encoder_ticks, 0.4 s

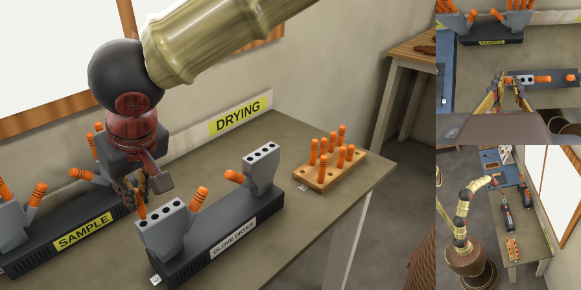R joints -49 27 9 81 -25 51 67, 578 487 270, 41 -4 -91, -8 -100 1, 17. Torso joints 247. Base. Camera 162 642 651, 62 -53 -57, -69 -72 -8
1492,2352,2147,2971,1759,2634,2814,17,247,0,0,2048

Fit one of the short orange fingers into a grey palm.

1492,2354,2149,2970,1760,2626,2812,10,247,0,0,2048
